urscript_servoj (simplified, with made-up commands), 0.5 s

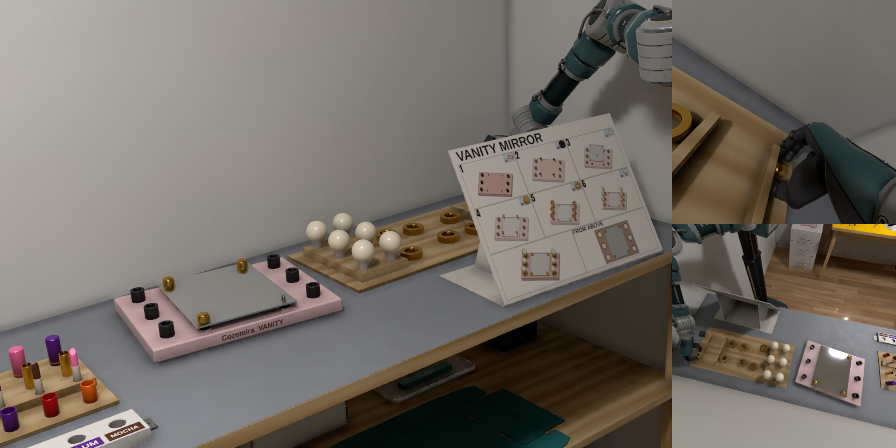R joints 81 115 -141 66 65 -9 74, 20 -794 22, 0 0 -100, 13 -99 0, 32, tips 15 23 124, 24 70 125, 6 70 125, -9 40 66, -21 39 60. Torso joints 748. Base. Camera 1043 985 677, -31 -89 -32, -94 35 -7
servoj([1.4122, 2.0095, -2.4558, 1.1595, 1.1288, -0.1632, 1.2951])
rq_move(171)
set_thumb([0.015, 0.023, 0.124])
set_index([0.024, 0.070, 0.125])
set_middle([0.006, 0.070, 0.125])
set_ring([-0.009, 0.040, 0.066])
set_little([-0.021, 0.039, 0.060])
set_torso([0.748])
set_base([0.000, 0.000, 0.0000])

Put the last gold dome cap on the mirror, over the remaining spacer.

servoj([1.4178, 2.0061, -2.4647, 1.1570, 1.1294, -0.1629, 1.2967])
rq_move(191)
set_thumb([0.015, 0.027, 0.124])
set_index([0.024, 0.065, 0.125])
set_middle([0.006, 0.065, 0.125])
set_little([-0.021, 0.039, 0.059])
